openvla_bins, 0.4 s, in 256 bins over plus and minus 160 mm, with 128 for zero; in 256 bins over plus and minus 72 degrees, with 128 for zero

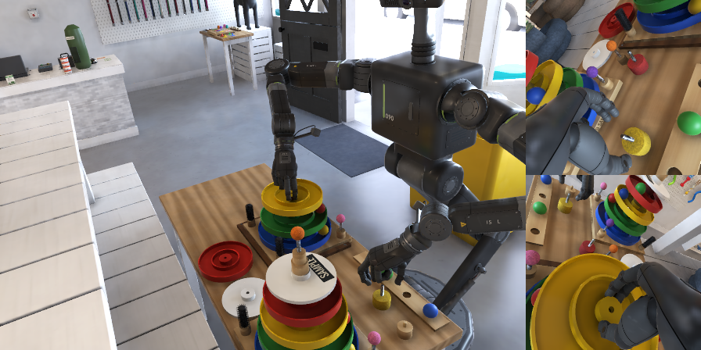R 93 58 1292, 11 87 48, -8 49 -87, 30, tips 15 23 124, 24 68 125, 6 69 125, -10 43 56, -22 42 51. L 307 267 1031, 10 87 48, 98 0 -20, 56, tips 14 -11 124, 24 -82 125, 7 -83 125, -10 -40 66, -22 -39 60. Base. Camera 845, -10 -87 -48

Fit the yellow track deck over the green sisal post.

128 135 132 128 128 128 41 128 128 128 128 128 128 128 128 128 128 128 128 128 128 128 128 128 128 128 128 128 149 128 128 128 128 128 128 128 128 128 128 128 128 128 128 128 128 128 128
